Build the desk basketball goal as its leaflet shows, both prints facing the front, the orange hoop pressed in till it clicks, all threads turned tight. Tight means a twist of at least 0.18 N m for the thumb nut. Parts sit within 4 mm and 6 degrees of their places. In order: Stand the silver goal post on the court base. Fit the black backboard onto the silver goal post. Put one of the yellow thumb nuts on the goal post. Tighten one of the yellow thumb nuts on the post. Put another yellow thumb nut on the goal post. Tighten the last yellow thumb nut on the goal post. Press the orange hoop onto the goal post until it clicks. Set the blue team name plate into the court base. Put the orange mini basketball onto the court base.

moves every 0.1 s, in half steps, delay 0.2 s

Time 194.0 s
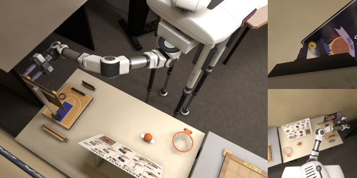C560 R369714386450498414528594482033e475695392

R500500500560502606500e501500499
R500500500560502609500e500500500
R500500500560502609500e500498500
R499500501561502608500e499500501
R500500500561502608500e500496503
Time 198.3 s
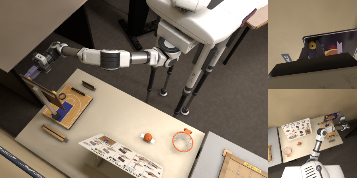C560 R369715386449498414494600501023e475686398

R500502500
hold
hold
hold
R512500519
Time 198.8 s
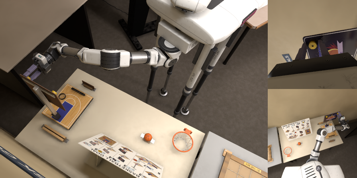C560 R369714386449498414495600500040e475686398

R527504538501498501500
R553512537506494505500
R576520518509488508500
R590528482510484509500
R593536455512480511500
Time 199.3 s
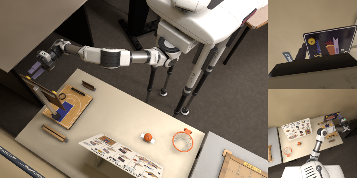C560 R375716392450498413494600502040e476685398

R594540439512478514500
R594540439512478514500
R595540438513478512500
R595540438513476512500
R595540438512476514500e538502453
